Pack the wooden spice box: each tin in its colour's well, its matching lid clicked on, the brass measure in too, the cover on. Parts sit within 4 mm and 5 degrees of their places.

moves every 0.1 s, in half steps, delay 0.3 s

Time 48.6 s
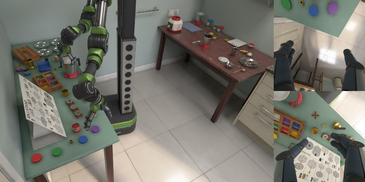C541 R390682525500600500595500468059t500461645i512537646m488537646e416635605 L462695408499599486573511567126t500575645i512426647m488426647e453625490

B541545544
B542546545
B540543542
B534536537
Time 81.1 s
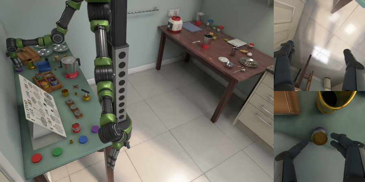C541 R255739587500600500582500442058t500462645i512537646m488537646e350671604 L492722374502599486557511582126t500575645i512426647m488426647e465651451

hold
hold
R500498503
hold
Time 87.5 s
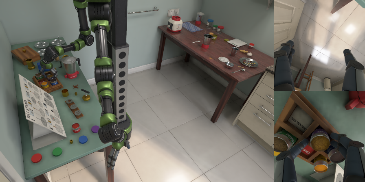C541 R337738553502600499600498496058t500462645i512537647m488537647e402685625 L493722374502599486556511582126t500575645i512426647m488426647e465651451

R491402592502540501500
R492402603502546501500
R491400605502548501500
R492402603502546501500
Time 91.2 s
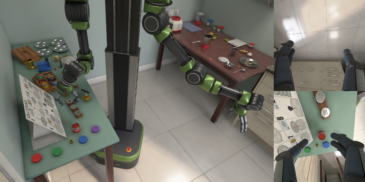C541 R412702445500600500593500538059t500461645i512537647m488537647e422684530 L675722442512599493470511595126t500575645i512426647m488426647e596651469

hold
hold
hold
hold
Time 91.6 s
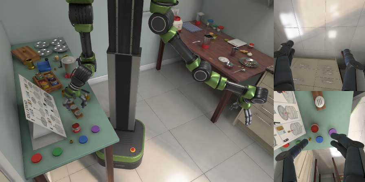C541 R423702438500600500590500545059t500461645i512537647m488537647e427684523 L685722454513599494463511592126t500575645i512426647m488426647e605651475

hold
hold
R494520498500508500500
R487544494500516500500
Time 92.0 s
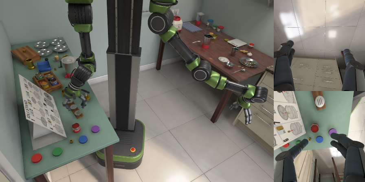C541 R423702439500600500590500545059t500461645i512537647m488537647e427684523 L685721454513599494463511592126t500575645i512426647m488426647e605651475

R480574489500526500500
R476594486500532500500
R475606483500536500500
R474606482500538500500
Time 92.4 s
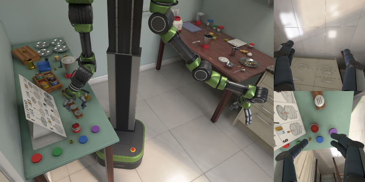C541 R423705438500600500591500542059t500461645i512537647m488537647e427684523 L685722454513599494463511592126t500575645i512426647m488426647e605651475

R480594484499534502500
R485576490499528502500
R491548495
hold
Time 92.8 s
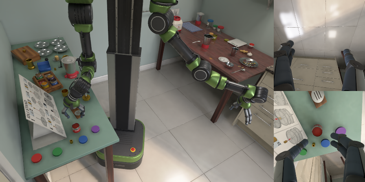C541 R419720435500600501597500524059t500461645i512537647m488537647e427684523 L685721454513599494463511592126t500575645i512426647m488426647e605651475

hold
hold
hold
R498518503498500499500
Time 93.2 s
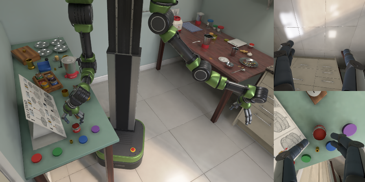C541 R417730433499600500599500512059t500461645i512537647m488537647e428685521 L685721454513599494463511592126t500575645i512426647m488426647e605651475

R496536505
R497554508
R498560506
R498556506
R498544503
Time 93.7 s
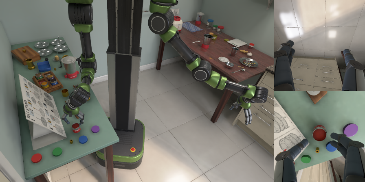C541 R417733434500600500599500512059t500461645i512537647m488537647e428684522 L685722454513599494463511592126t500575645i512426647m488426647e605651475

R499528502
hold
hold
hold
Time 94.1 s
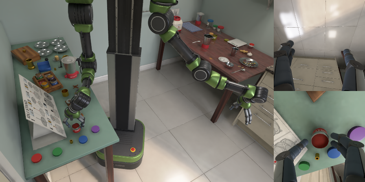C541 R417742434500600500599500512059t500461645i512537647m488537647e428684522 L685721454513599494463511592126t500575645i512426647m488426647e605651475

hold
Rt500508500i500492500m500492500
Rt500512500i500488500m500488500
Rt500508500i500493500m500492500
Rt500506499i500495499m500495499
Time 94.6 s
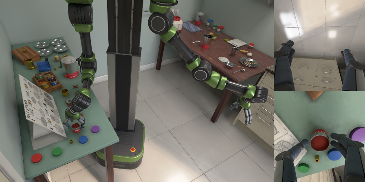C541 R417743434500600500599500512058t500461645i512537647m488537647e427684522 L685721454513599494463511592126t500575645i512426647m488426647e605651475

Rt500513497i500491498m500491498
Rt500521494i500485496m500484496
R495488503500504500500t500521493i500484495
R487470507500510500500t500521493i500482495m500481495
R469452516500520500500
R446442529500532500500
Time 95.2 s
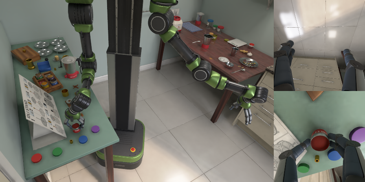C541 R417743434500600500599500512042t500471645i512530647m488530647e428684522 L685722454513599494463511592126t500575645i512426647m488426647e605651475

R425440543500542500500
R411440551500548500500
R403442561500550500500
R399444566500550500500
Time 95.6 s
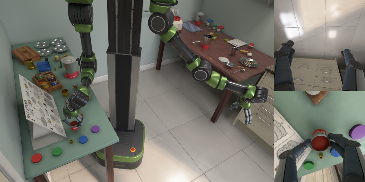C541 R413738436500600500600500503041t500471645i512529646m488530647e428684523 L685722454513599494463511592126t500575645i512426647m488426647e605651475

R400448571500550500500
R399450576500550500500
R402454581502550501500
R403456586502550501500
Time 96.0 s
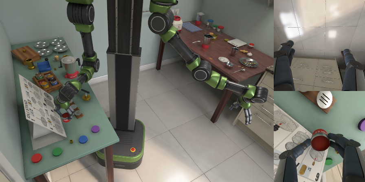C541 R399728445500600499597499477041t500471645i512529646m488530647e431684525 L685721454513599494463511592126t500575645i512426647m488426647e606651475

R407460595502550501500
R411464603502550501500
R416470612502550501500
R421476619502548501500
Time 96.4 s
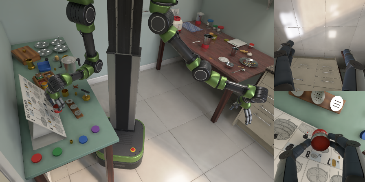C541 R384721457501600499587499451041t500471645i512529646m488530647e435684525 L685721454513599494463511592126t500575645i512426647m488426647e606651475

R424484624502548501500
R426490628502546501500
R428494629502546501500
R426498628502546501500
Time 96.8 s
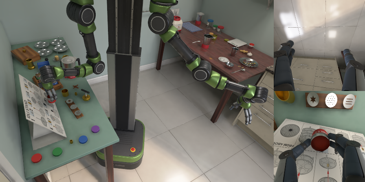C541 R370715474500600499570499429041t500471645i512529646m488530647e439684522 L685721454513599494463511592126t500575645i512426647m488426647e606651475

R425502627502544501500
R420506626502544501500
R416508625502544501500
R411510621503544500500
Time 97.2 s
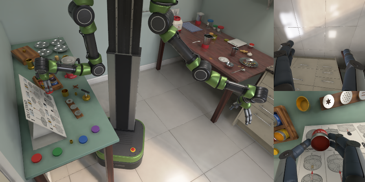C541 R359714494500600499550499413041t500471645i512529646m488530647e440684517 L685722454513599494463511592126t500575645i512426647m488426647e606651475

R408512619503544500500
R405516616503542500500
R403518612502544501500
R401522608502544501500
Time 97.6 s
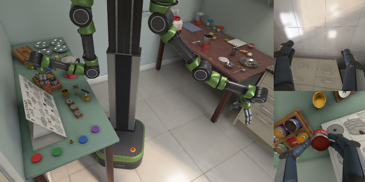C541 R347715513500600499527499404041t500471645i512529646m488530647e432685512 L685721454513599494463511592126t500575645i512426647m488426647e606651475

R410528597502542501500
R424534580502536501500
R448530556500526500500
R471520530500516500500
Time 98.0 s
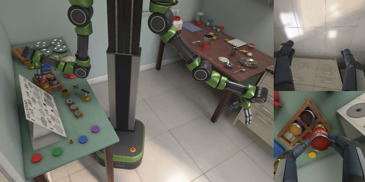C541 R333718531500600499503499400041t500471645i512529646m488530647e416684512 L685721454513599494463511592126t500575645i512426647m488426647e606651475

hold
hold
R499500502502500501500
hold
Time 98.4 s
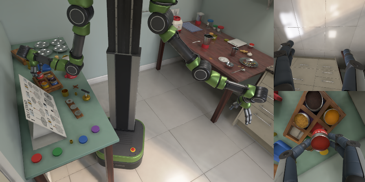C541 R323722542500600499487499401041t500471645i512529646m488530647e404682514 L685721455513599494463511592126t500575645i512426647m488426647e606651475

R499504502
R502526504499500502500
R505550507499500504500
R507568508
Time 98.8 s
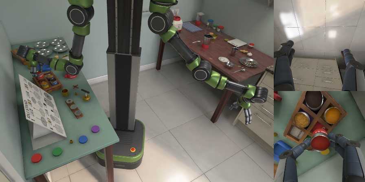C541 R323723542500600500486500401041t500471645i512530646m488530647e404682514 L685721454513599494463511592126t500575645i512426647m488426647e606651475

R506570505
R502560504
R499548502
R499532502
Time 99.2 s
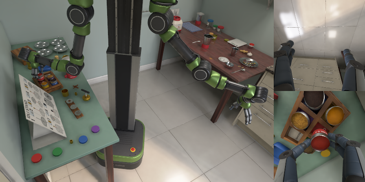C541 R323729543498600500486499401041t500471645i512530646m488530647e406682514 L685721454513599494463511592126t500575645i512426647m488426647e606651475

hold
hold
hold
Rt500515496i500486497m500485496
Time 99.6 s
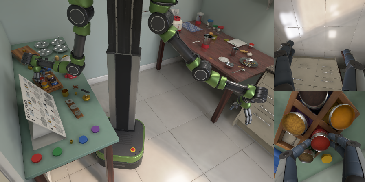C541 R323737543498600500486499401041t500471645i512530646m488530647e407683514 L685721454513599494463511592126t500575645i512426647m488426647e606651475

Rt500505499i500495499m500495499
Rt500499500i500501500m500501500
Rt500498500i500502500m500502500
Rt500497500i500503500m500503500
Rt500496500i500504500m500504500
Rt500493500i500507500m500507500
Ri500505500m500505500
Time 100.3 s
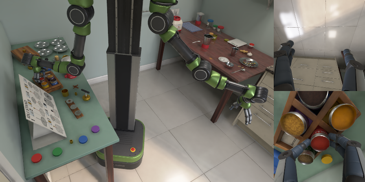C541 R324738543498600500486499401045t500469645i512531646m488532647e407683514 L685721454513599494463511592126t500575645i512426647m488426647e606651475

hold
Rt500498501
R499496502
R499474502500498500500
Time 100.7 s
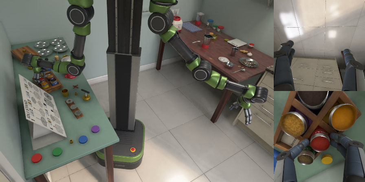C541 R324738543498600500486499401057t500463645i512537646m488537647e407683514 L685721454513599494463511592126t500575645i512426647m488426647e606651475

R500448497500492500500
R508434486500478500500
R519434469500464500500
R531442451498454499500
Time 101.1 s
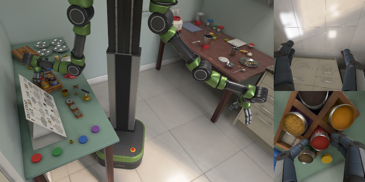C541 R324736543498600500486499401060t500461646i512537646m488538647e407683514 L685721454513599494463511592126t500575645i512426647m488426647e606651475

R539446434498450499500
R547452422498448499500
R554456413500448500500
R559462406500448500500
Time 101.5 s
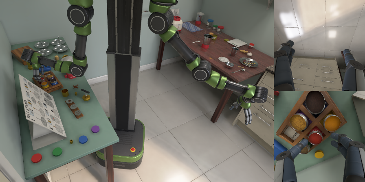C541 R327726537498600499505499400060t500461646i512537646m488538647e412684513 L685721454513599494463511592126t500575645i512426647m488426647e606651475

R565466399500448500500
R570468392498448499500
R574470388498448499500
R578472383498448499500
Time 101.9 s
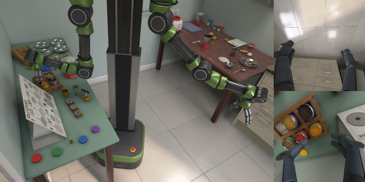C541 R335718523498600499533500406060t500461646i512537646m488538647e423685511 L685721454513599494463511592126t500575645i512426647m488426647e606651475

R577476380498450499500
R581480378498450499500
R583482377498452499500
R584486378500454497500
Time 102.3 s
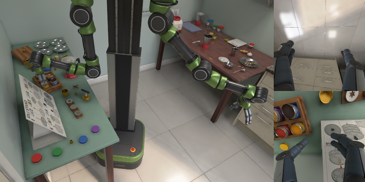C541 R347713505498600499559500419060t500461646i512537646m488538647e435685513 L685722454513599494463511592126t500575645i512426647m488426647e606651475

R584488375498458499500
R586492376498460499500
R584494375498460499500
R586496376498462499500
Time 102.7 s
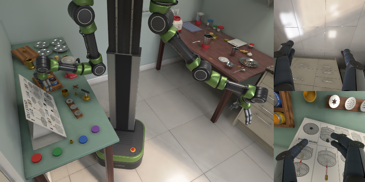C541 R360710485499600499578500438060t500461646i512537646m488538647e441684519 L685722454513599494463511592126t500575645i512426647m488426647e606651475

R584498375500464497500
R584500372498466499500
R584502372497466498500
R582502371497468498500
